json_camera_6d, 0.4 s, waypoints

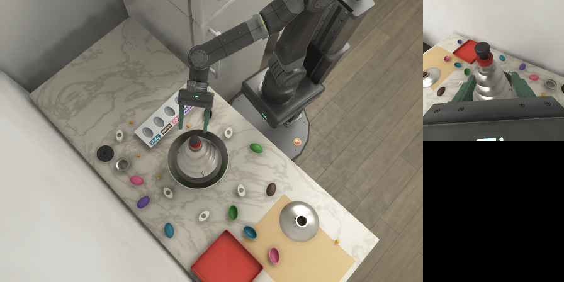R -61 -45 1015, -13 95 27, -99 -14 4, 71. Camera 1266, 0 -30 -96
{"arm": {"position": [-0.061, -0.045, 1.015], "rotation": [-0.080, 0.266, -0.961, -0.989, -0.142, 0.043], "gripper": 0.071}}

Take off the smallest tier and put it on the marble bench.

{"arm": {"position": [-0.051, 0.002, 1.009], "rotation": [-0.069, 0.269, -0.961, -0.992, -0.124, 0.037], "gripper": 0.068}}
